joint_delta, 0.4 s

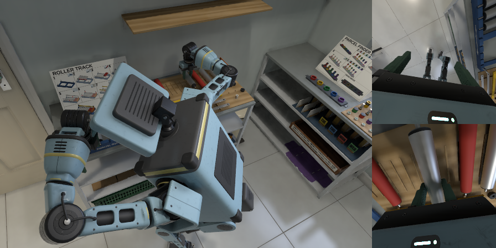R joints 123 123 -86 93 -90 93 23, 175 -730 855, 0 -1 -100, -80 -60 0, 37. L joints 155 34 -85 108 -58 102 -101, 413 128 1066, 0 0 -100, 0 -100 0, 110. Torso joints 308. Base. Camera 10 586 1880, 7 -66 -75, -98 -18 7

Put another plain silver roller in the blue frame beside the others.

R495483562652531554671490 L501500500499501501500500 T499 B500500500
